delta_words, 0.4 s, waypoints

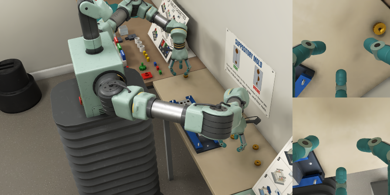R 253 1066 1027, 0 100 0, -47 0 -88, 58, tips 0 -44 147, 30 17 147, -29 17 147. L 81 1067 1593, -1 100 0, 13 0 99, 58, tips 0 44 147, 29 -17 147, -28 -17 147. Base. Camera 1164, -6 61 79, 100 10 0

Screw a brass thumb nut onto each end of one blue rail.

R right 55 down 4 near 18 ccw 61 close 21t500514500i491496499m508495499 L right 23 down 8 away 57 cw 9 close 19t500486500i492505499m507505499 B500500500
